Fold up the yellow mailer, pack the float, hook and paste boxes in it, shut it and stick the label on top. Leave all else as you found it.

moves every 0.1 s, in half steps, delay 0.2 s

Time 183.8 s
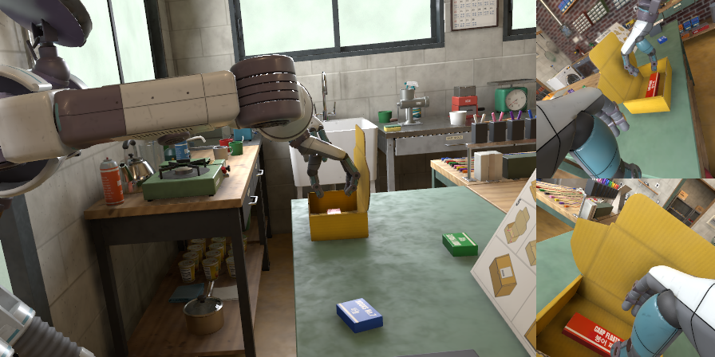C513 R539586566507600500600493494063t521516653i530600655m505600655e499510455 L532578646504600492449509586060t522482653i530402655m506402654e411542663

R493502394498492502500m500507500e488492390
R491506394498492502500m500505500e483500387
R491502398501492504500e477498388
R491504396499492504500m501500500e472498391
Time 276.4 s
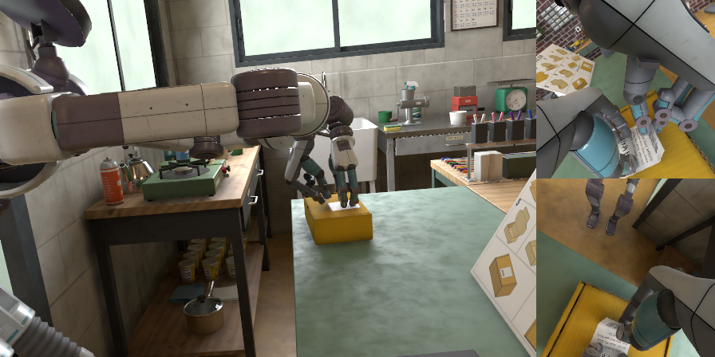C513 R530589562558581503419557517000t522545653i525565655m509556579e499515454 L544593563500600501491499600030t522467653i530417655m506417654e445552632

Rt500498500i498513497m500500507
Rt500501500i499508498m500500506
Ri499503499m500500503
Rt500501500i499501500m500500503 Lm499497501
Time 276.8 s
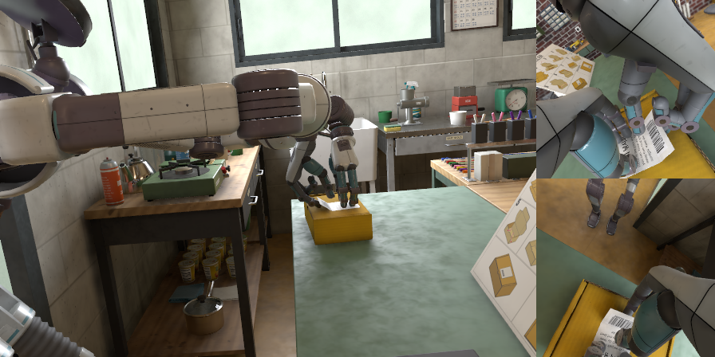C513 R531590562558581502420557517009t521539653i523581653m509554589e499516454 L544593562500600501492499600030t522467653i530417655m506417654e445552632

Ri499499501
Ri500498501
Ri500497501 Li500493501
hold
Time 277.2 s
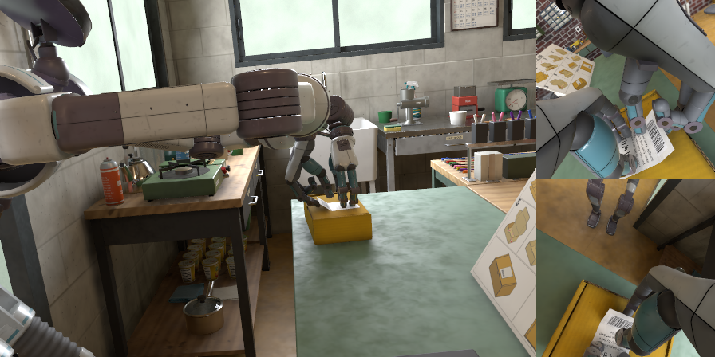C513 R530590562558581503420557517007t521540653i523581654m509554592e499515454 L544593562500600501491499600030t522467653i530417655m506416654e445552632

Ri500498501
Ri500498501
hold
Lm500499501
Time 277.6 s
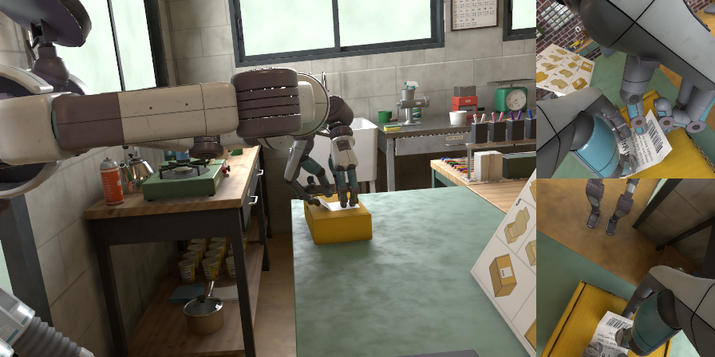C513 R530589562558581503420557517005t521540653i524577655m509554593e499515454 L544593563500600501491499600031t522467653i530416655m506416654e445552632

Ri500499500
L502518502
hold
R494500501
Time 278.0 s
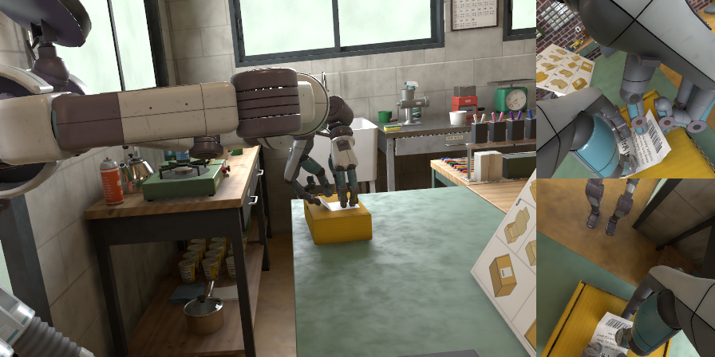C513 R530589563558581503419557517005t521540653i524576655m509554593e499515454 L544593563500600501491499600030t522467653i530416655m506416654e445552632

R482496499
R474496500 Li499494501
R474498500i500501500
R474488500t500496500i500504500
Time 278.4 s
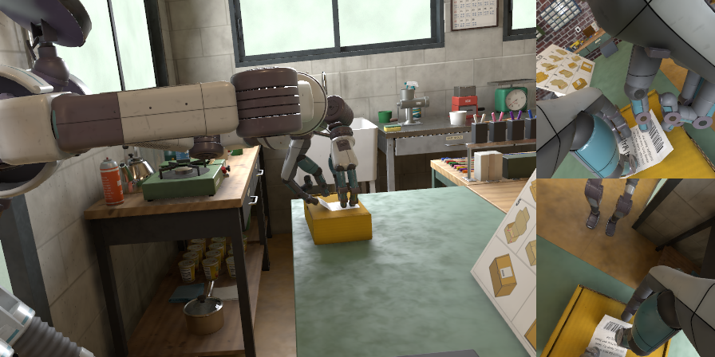C513 R526588562558581503420557517005t521540653i524575655m509554593e499515453 L544593562500600501492499600030t522467653i530417655m506416654e445553632

R473474498t500493500i499508500 Lm500499501
R473460498t500490500i499510500e499472494
R471452499t500491500i499509500e499468494
R469446499e498464498 Li500494502
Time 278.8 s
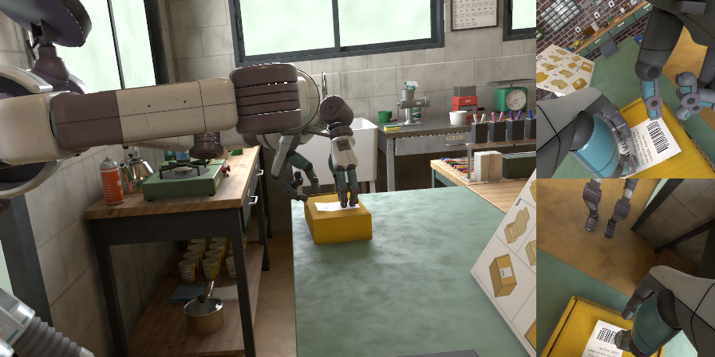C513 R520583562558581503420557517015t521533653i523583655m509554593e499512452 L544593562500600501492499600030t522467653i529417654m506417654e445553632

R471448499498500502500
R482462501
hold
hold
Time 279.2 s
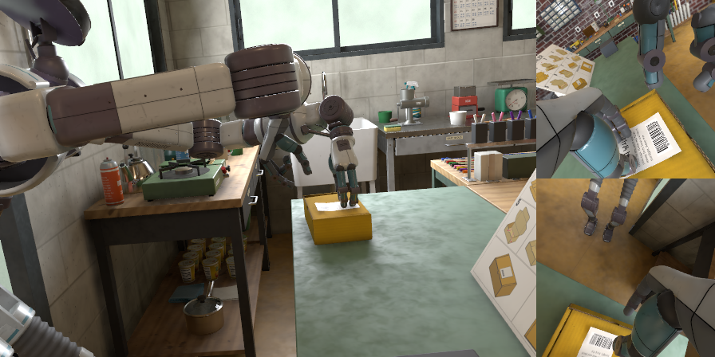C513 R513572562558582503419557517023t521528653i522588655m509554593e499505451 L544592563500600501491499600030t522467653i529416655m506416655e445552632

hold
R504502499
L502518502
Li501494500
R506504501
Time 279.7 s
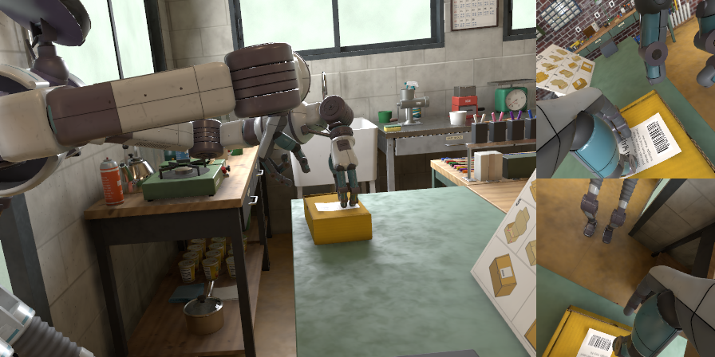C513 R513572562558582502419556517023t521528653i522588655m509554593e499505451 L544593562500600501491499600030t522467653i530417655m506416655e445552632

hold
Li500495501m500499501
Li500494501
Lt500497499i499500500m500501500
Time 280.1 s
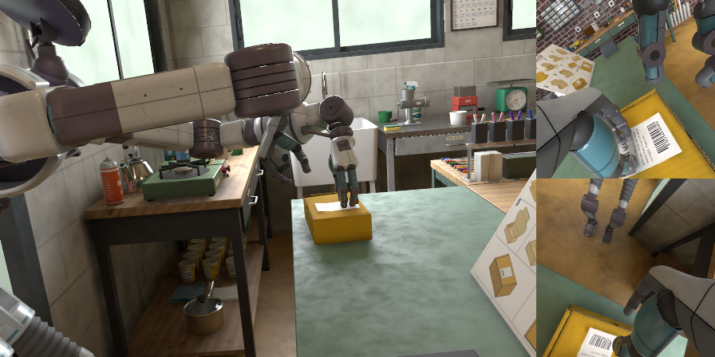C513 R514572562558582502419556517023t521528653i522588655m509554593e499505451 L544593562500600501491499600031t522467653i530415654m506417654e445552632

R488498500t500498500i499501500 L507508503t500496499
R453488500t500495500i499505500 L515486504t500499500m500499500
R421480499t500492500i499508500e498476498 L523474504t500503501i500499501
R406476497t500490500i499510500 L526486500t500505501m500497501
R418480497t500489500i500511500 L520514499m500498500
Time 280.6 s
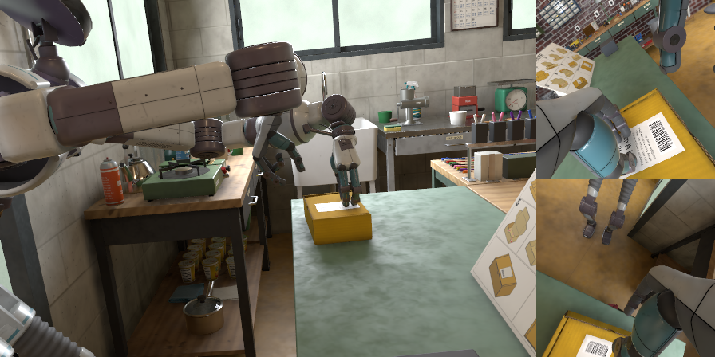C513 R505570562558582503419556517030t521523653i522593655m509554593e498503451 L547590563500600502491498600030t522466653i529415654m506416654e447550630

R455490499t500489500i500511500 L510528500t500502500m500499500
Rt500489500i500511500 L504528501
Rt500489500i500510500 L503520504
Rt500489500i500510500 Li500499500
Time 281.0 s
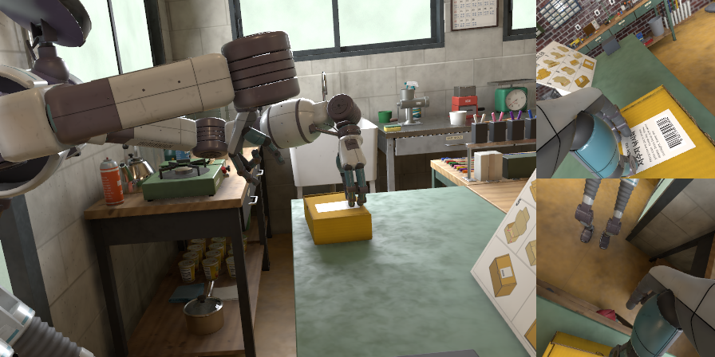C513 R494567562558581503420557517049t521511653i521606655m509554593e498501451 L549592562500600502491498600034t522469653i530415655m506415654e449551628

Rt500489500i500510500
Rt500489500i500508500 L496510503
Rt501490499i501509498 L482488503
Rt501492498i501508498 L458472503
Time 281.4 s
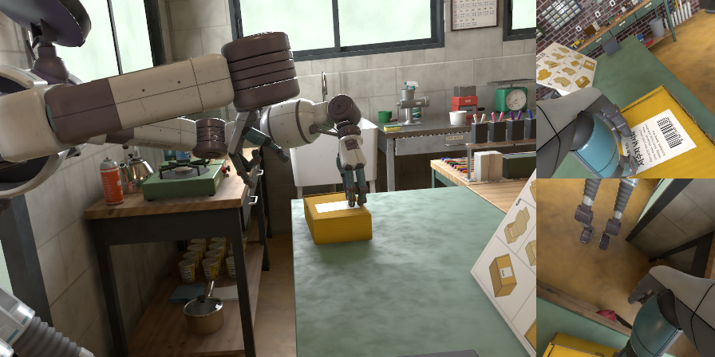C513 R494567562558582503419556517073t521494654i521622655m509554593e498501451 L549592562500600501491499600034t522469653i530415654m506415654e449552628

L431474499e458496552
L419494499e448504555
L433512499
L458522501
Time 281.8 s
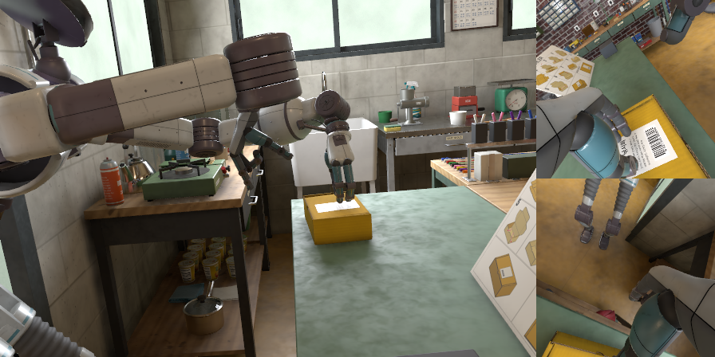C513 R494567562557582503419556517084t522487652i522627654m509554593e498501451 L539589563500600503491497600034t522469653i530415655m506415654e444551634

L482534501
L498534498
L500520500
L500518502
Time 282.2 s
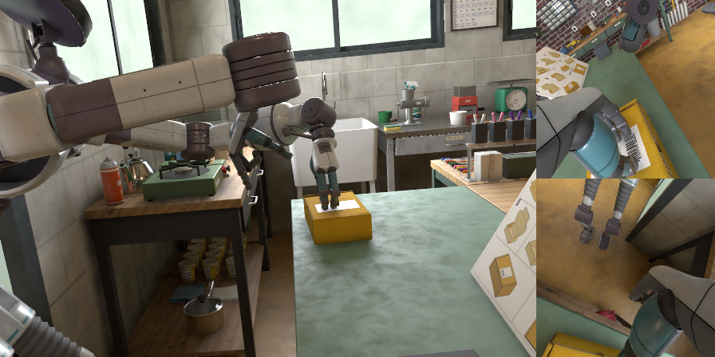C513 R494567562557582502419556517084t522486652i522628653m509554593e498501451 L531593562500600502491498600033t522469653i530416654m506416654e436555640

Lm500498501
hold
Li500497501
hold
Lm500497501
hold
Li500496501m500497501
Lm500497502
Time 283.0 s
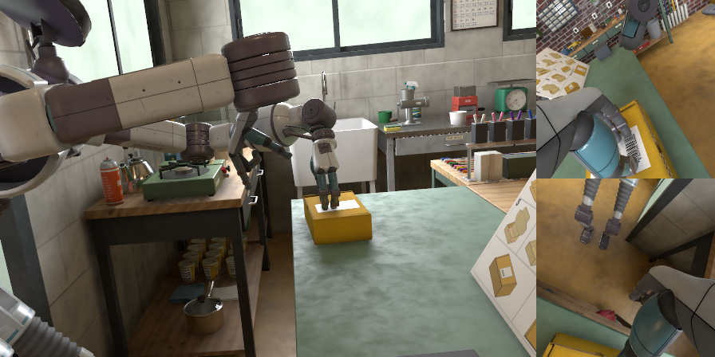C513 R494567562558582503419556517084t522486652i522628653m509554593e498501451 L531593562500600501491499600033t521469653i530416654m506416654e436555640

Li500496502
R502502502
Lm500496502
Li500495501
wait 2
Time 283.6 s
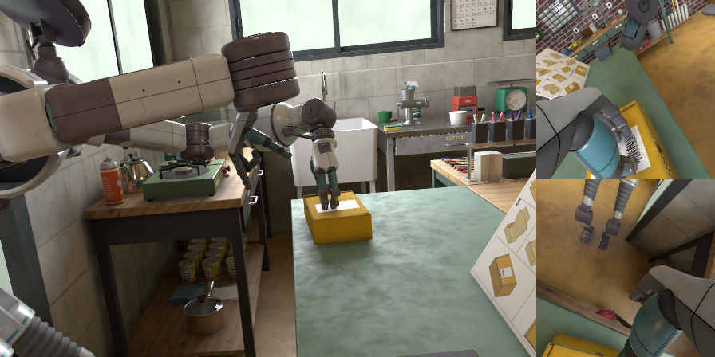C513 R494567562558582503419556517084t522486652i522628653m509554593e498501451 L531593562500600501491499600033t521469653i530416655m506415655e436555640

Li500494501
hold
Lm499496501
L500500500t500503500i500491500m499493501
L502462500t500506500i500487500m499489501
L502422500t500509500i500487499m500486500
L500400498t500510500i500493500m501492499e517450505
L498400498t500511500i500495500m501494499e517448503
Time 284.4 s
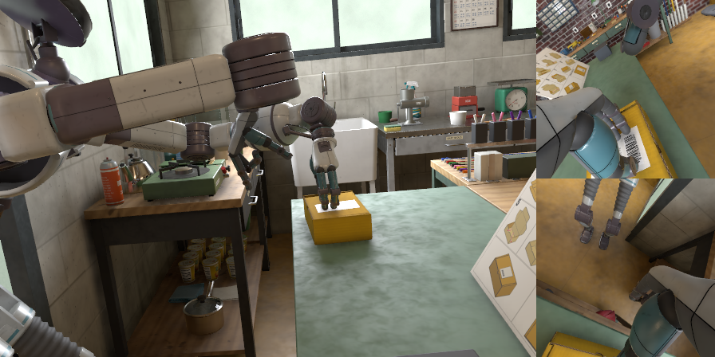C513 R494568562557582502419556517084t522486652i522628653m509554593e498501451 L531591563500600502491498600044t521472653i530407655m505408656e437554640

L500402500t500511500i500494500m500494499e518452499
L502420500t500511500i500492500m500491500
L500462500t500511500i500490500m500490500
Lt500511500i500490500m500490500
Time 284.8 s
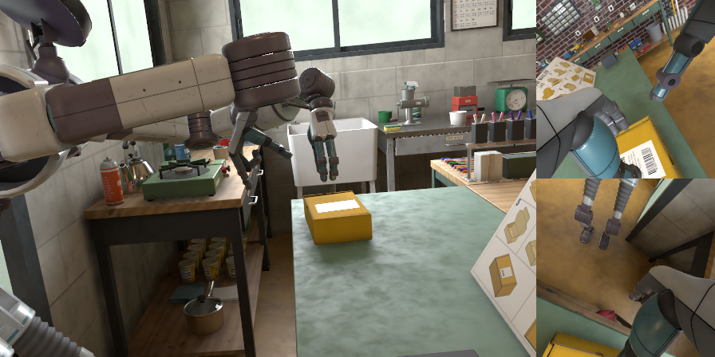C513 R494567562558582502419556517084t522486652i522628653m509554593e498501451 L531567563500600503491497600070t521487653i530396655m506396654e441542641

Lt500511500i500489500m500490500
Lt500511500i500489500m500489500
L500500500t500510500i500490500m500489500
Lt500510499i500491499m500489500
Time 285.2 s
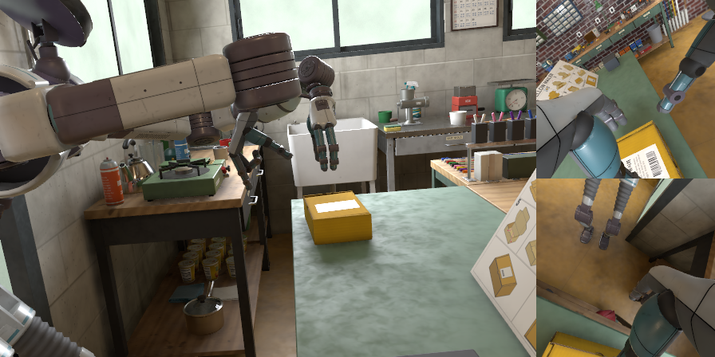C513 R494567562557582502419556517084t522486652i522628653m509554593e498501451 L531564563500600503491497600094t521499653i530384655m506385654e441541641

L502500498t500507499i500494499
hold
hold
hold
